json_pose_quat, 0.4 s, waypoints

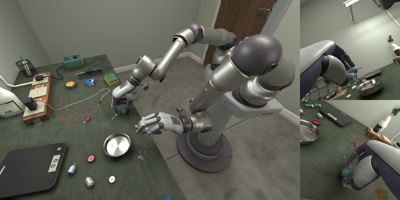R 697 185 29, 6 12 -99, 98 18 8, 17, tips 16 24 137, 25 79 138, 5 36 98, -11 30 88. L 607 365 100, 89 9 -45, -43 -17 -89, 15, tips 17 -35 137, 24 -67 137, 5 -67 137, -11 -28 70. Camera 593 657 524, -5 -73 -68, -100 8 0
{"right": {"position": [0.697, 0.185, 0.029], "rotation": [0.018, -0.637, -0.768, -0.065], "gripper": 0.017, "thumb": [0.016, 0.024, 0.137], "index": [0.025, 0.079, 0.138], "middle": [0.005, 0.036, 0.098], "ring": [-0.011, 0.030, 0.088]}, "left": {"position": [0.607, 0.365, 0.100], "rotation": [0.368, -0.668, 0.527, -0.376], "gripper": 0.015, "thumb": [0.017, -0.035, 0.137], "index": [0.024, -0.067, 0.137], "middle": [0.005, -0.067, 0.137], "ring": [-0.011, -0.028, 0.070]}}

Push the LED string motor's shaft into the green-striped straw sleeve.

{"right": {"position": [0.698, 0.185, 0.025], "rotation": [0.117, -0.609, -0.778, -0.103], "gripper": 0.015, "thumb": [0.017, 0.025, 0.137], "index": [0.025, 0.077, 0.138], "middle": [0.005, 0.037, 0.098]}, "left": {"position": [0.607, 0.366, 0.101], "gripper": 0.000, "thumb": [0.018, -0.053, 0.131], "index": [0.024, -0.058, 0.134], "middle": [0.005, -0.060, 0.134], "ring": [-0.011, -0.028, 0.071]}}
